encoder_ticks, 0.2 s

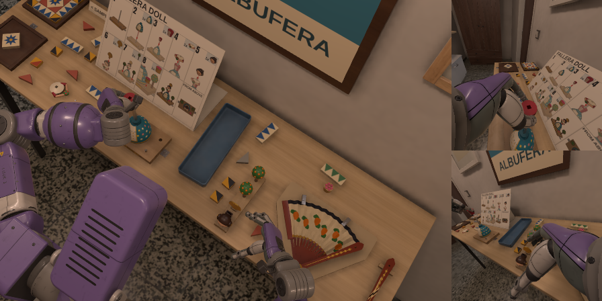R joints 56 52 4 124 -87 81 -138, 440 -171 156, -18 68 -71, 97 26 0, 96, tips 15 -12 123, 21 106 124, 4 106 125, -13 107 122. L joints 129 59 -79 121 48 -115 148, 555 307 209, 65 -1 -76, -2 -100 0, 18, tips 16 -23 124, 15 -67 125, 7 -45 62, -10 -43 56. Torso joints 341. Base. Camera 65 -292 1383, 40 22 -89, 58 -81 6
2686,2643,2088,3460,1054,2964,473,96,15,-12,123,21,106,124,4,106,125,-13,107,122,3517,2715,1146,3423,2589,743,3734,18,16,-23,124,15,-67,125,7,-45,62,-10,-43,56,341,0,0,2048

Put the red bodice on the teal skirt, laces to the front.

2681,2642,2089,3461,1052,2963,471,96,15,-12,123,21,106,124,4,106,125,-13,107,122,3508,2709,1129,3425,2586,747,3755,3,18,-45,118,19,-45,118,7,-45,63,-10,-43,56,343,0,0,2048
